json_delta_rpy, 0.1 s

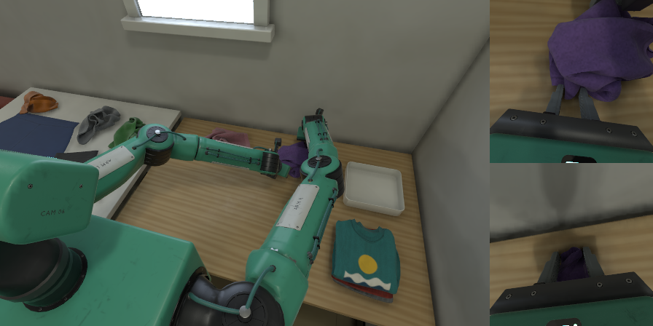R 886 -297 15, 42 0 -91, 0 -100 0, 43. L 703 -202 16, 55 -15 -82, -26 -97 0, 29. Base. Camera 35 -288 871, 60 22 -77, 28 -96 -5

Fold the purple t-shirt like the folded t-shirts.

{"right": {"grip": 0.34}, "left": {"position": {"x": 0.6, "y": 0.4, "z": -0.7}}}
